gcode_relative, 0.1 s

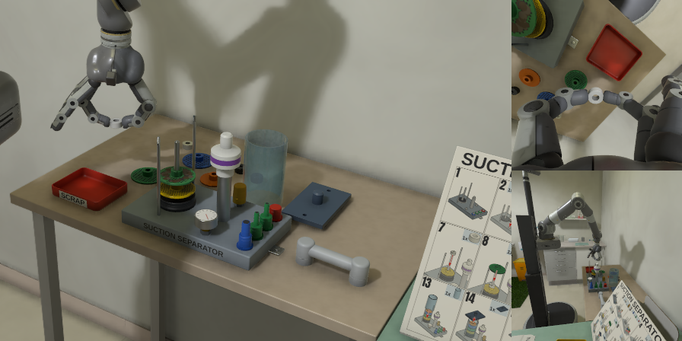R 532 -71 141, -2 3 -100, -26 97 4, 21, tips 0 -25 158, 30 113 166, 0 19 160, -30 113 166. Base. Camera -741 -644 782, 86 18 -47, 24 -97 6

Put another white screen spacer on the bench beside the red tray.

G91 G1 X7.5 Y15.5 Z-16.6 A0.0 B0.0 C0.0 S6.2
